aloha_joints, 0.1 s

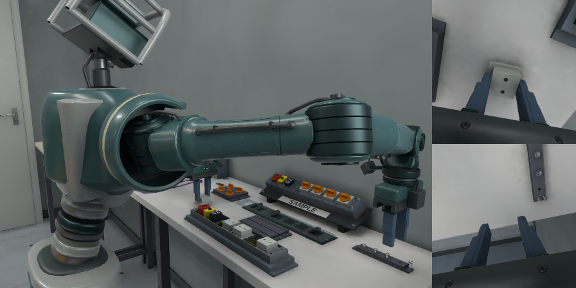R joints 109 64 -119 81 -80 80 -76, 489 -448 957, 0 0 -100, 100 0 0, 40. L joints 92 48 -109 112 -95 73 -18, 415 195 882, 0 0 -100, -99 -12 0, 35. Torso joints 401. Base. Camera -203 -780 1288, 56 81 -18, 82 -57 -1
[1.611, 0.834, -1.904, 1.952, -1.665, 1.277, -0.321, 0.32, 1.899, 1.117, -2.077, 1.412, -1.397, 1.390, -1.330, 0.36, 0.401, 0.000, 0.000, 0.000]

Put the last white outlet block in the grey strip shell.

[1.669, 0.831, -1.861, 1.981, -1.601, 1.342, -0.314, 0.00, 1.899, 1.117, -2.077, 1.412, -1.397, 1.390, -1.331, 0.36, 0.401, 0.000, 0.000, 0.000]
